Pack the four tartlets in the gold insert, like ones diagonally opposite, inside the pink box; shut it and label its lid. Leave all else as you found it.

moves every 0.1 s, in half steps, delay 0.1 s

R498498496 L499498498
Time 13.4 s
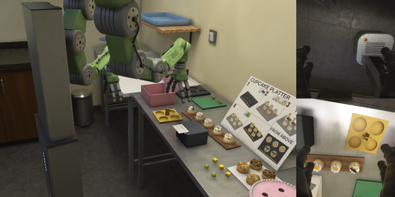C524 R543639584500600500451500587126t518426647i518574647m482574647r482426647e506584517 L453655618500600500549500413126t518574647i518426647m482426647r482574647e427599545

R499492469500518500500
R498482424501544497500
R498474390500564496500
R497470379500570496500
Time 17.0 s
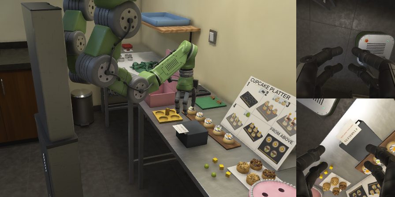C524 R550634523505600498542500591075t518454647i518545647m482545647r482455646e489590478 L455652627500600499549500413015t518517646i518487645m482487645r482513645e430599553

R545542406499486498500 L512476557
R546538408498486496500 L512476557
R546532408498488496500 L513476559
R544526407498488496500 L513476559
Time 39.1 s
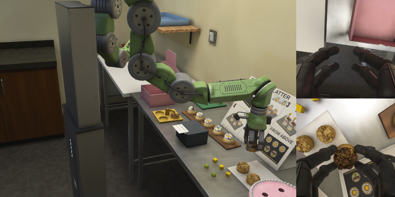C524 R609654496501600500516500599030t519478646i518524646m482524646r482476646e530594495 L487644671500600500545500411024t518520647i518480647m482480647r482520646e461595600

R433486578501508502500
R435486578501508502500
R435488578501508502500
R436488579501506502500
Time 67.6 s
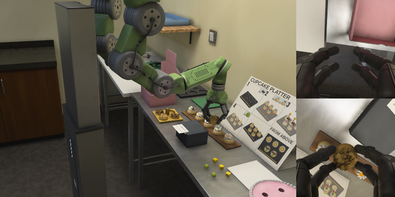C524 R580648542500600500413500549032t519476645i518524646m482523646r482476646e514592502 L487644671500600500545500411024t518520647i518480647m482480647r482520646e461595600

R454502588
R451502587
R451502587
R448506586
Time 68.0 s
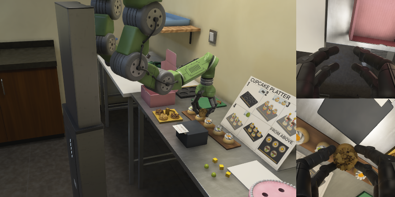C524 R570649560500600500413500549032t519476645i518524646m482523646r482476646e514591507 L487644671500600500545500411024t518520647i518480647m482480647r482520646e461595600

R447508584
R446508583
R444508582503498501500
R444510582
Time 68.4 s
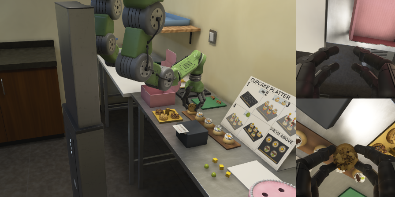C524 R560651578500600500413500549032t519476645i518524646m482523646r482476646e515590515 L487644671500600500545500411024t518520647i518480647m482480647r482520646e461595600

R442512583
R444510582
R444510582
R444510582
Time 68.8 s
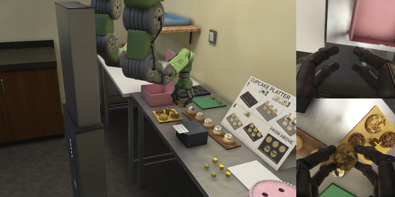C524 R546654598500600500413500548032t519476645i518524646m482523646r482476646e515588526 L486644671500600500545500411024t518520647i518480647m482480647r482520646e461595600

R444508582
R445508576500498500500
R466504547
R486500516
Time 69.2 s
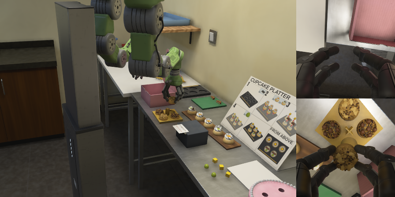C524 R538656611500600499412501548032t519476645i518524646m482523646r482476646e514584538 L486644672500600500545500411024t518520647i518480647m482480647r482520646e461595600

hold
R502498495503500501500
R502502495
R501524497
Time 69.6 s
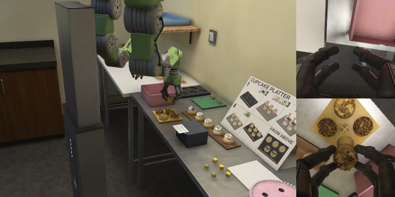C524 R538656610500600500412500548032t519476645i518524646m482523646r482476646e514585537 L487644671500600500545500411024t518520647i518480647m482480647r482520646e461595600

R499548498
R499554498
R498548496502500499500
R500538496
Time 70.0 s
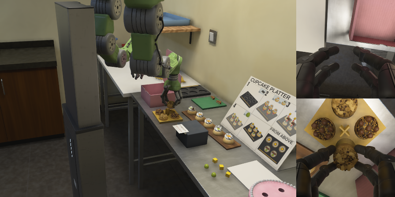C524 R538666611500600500412500548032t519476645i518524646m482523646r482476646e514587539 L486644672500600500545500411024t518520647i518480647m482480647r482520646e461595600

R500532496
R501526497
R498522496t500505499i500491498m500491497r500509498
R499512498t500502499i500497499m500497499r500503499
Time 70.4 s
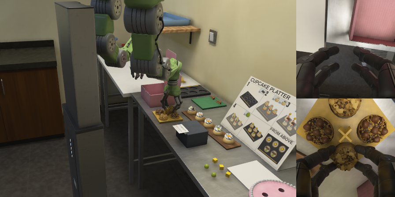C524 R538672610500600500412500548032t519475646i518524646m482523646r482476646e514589540 L486644671500600500545500411024t518520647i518480647m482480647r482520646e461595600

Rt500499500i500501500m500501500r500499500
R499498498t500499500i500501500m500501500r500499500
Rt500498500i500502500m500502500r500499500
Rm500502500r500499500
Rr500499500
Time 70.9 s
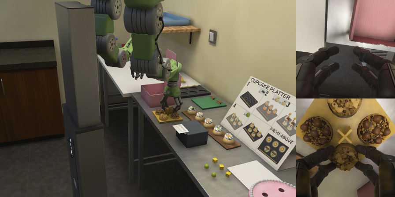C524 R538673611500600500412500548038t519473646i518527646m482526646r482473646e514589540 L486644671500600500545500411024t518520647i518480647m482480647r482520646e461595600

Ri500501500
Rm500501500r500499500
Ri500502500m500502500r500498500
Rt500499500
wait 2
Rt500499501
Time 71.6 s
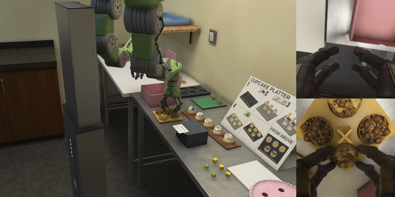C524 R538673611500600500412500548042t519471647i518529646m482529646r482471646e514589540 L486644671500600500545500411024t518520647i518480647m482480647r482520646e461595600

Ri500501500
Rr500499500
R500498496
hold
Rm500501500
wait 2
R498474496
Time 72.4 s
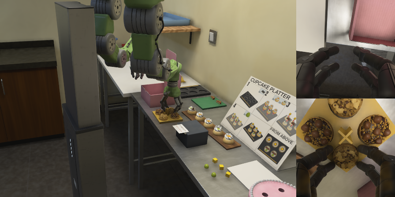C524 R538673610500600500412500548043t519471647i518529646m482530646r482470646e514589539 L486644671500600500545500411024t518520647i518480647m482480647r482520646e461595600

R498448496t500503500i500498500m500498500r500502500e495496487
R495432491505500497500t500505500i500492500m500492500r500508500e489506470
R491436482512500493500t500505500i500496500m500494500r500504500
R481440465527500486500t500505500i500496500r500504500
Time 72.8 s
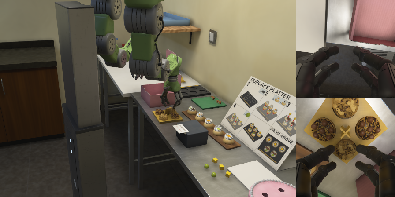C524 R537660609504600507412500548032t519476647i518524646m482524646r482475646e512590533 L487644672500600499545500411024t518520647i518480647m482480647r482520646e461594600

R474444450537500480500t500505500i500496500m500496500r500504500
R479460459530500484500
R490480481t500503499i500496499m500496499r500504499
Rt499500500i500499500m500499500r500501500
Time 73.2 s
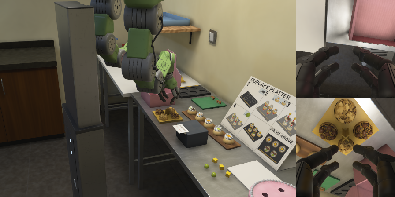C524 R534653603512596524412500548024t519480646i518521646m482520646r482479646e505595514 L486643671500600500545500411024t518520647i518480647m482480647r482520646e461594600

Rt500502500i500498500m500498500r500502500
Rt500505498i500493498m500493498r500507498
Rt500499501i500500501m500500501r500500501
R497508495t500498501i500502501m500502501
